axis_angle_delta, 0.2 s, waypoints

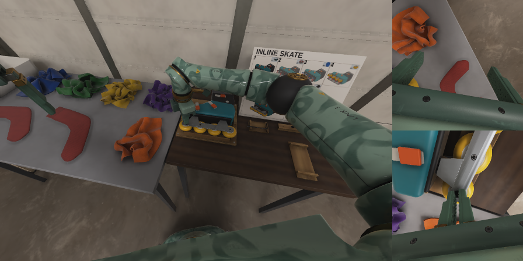R 547 -30 881, 0 -1 -100, -97 -25 0, 6. L 398 320 1108, 0 0 -100, -45 89 0, 110. Base. Camera 160 -12 1316, 60 -10 -80, -16 -99 0

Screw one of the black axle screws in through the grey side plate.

right position: -0.1 0.0 -0.1; rotation: 0.01 -0.02 -1.00 30.0; gripper: 0.0
left position: 0.0 0.0 0.0
base: 0.0 0.0 0.0
